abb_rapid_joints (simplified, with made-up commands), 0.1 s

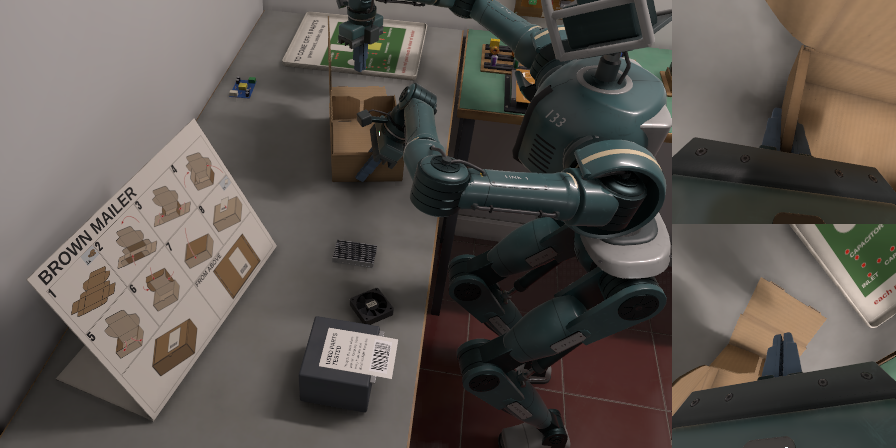R joints 99 60 -83 87 -85 105 -109, 481 -366 92, -1 1 -100, -68 -73 0, 2. L joints 99 10 -97 102 -113 87 -83, 474 -28 24, 51 4 -86, 7 -100 -1, 9. Torso joints 264. Base. Camera 507 1119 946, 1 -73 -69, -100 -3 1
T_ROB_R: MoveAbsJ [99.1,59.7,-82.9,86.9,-85.2,105.5,-108.8], v10, fine, tool0;
T_ROB_R: g_MoveTo 2.0;
T_ROB_L: MoveAbsJ [98.7,9.9,-96.5,101.8,-113.1,87.1,-82.6], v10, fine, tool0;
T_ROB_L: g_MoveTo 9.2;
Set_torso [263.5];
Set_base [0.0,0.0,0.0];

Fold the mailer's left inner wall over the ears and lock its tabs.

T_ROB_R: MoveAbsJ [98.2,60.4,-83.0,84.8,-87.9,105.4,-128.7], v150, fine, tool0;
T_ROB_R: g_MoveTo 0.0;
T_ROB_L: MoveAbsJ [97.3,9.6,-99.6,102.9,-117.7,85.8,-79.9], v150, fine, tool0;
T_ROB_L: g_MoveTo 6.2;
Set_torso [261.7];
Set_base [-0.1,0.1,0.0];
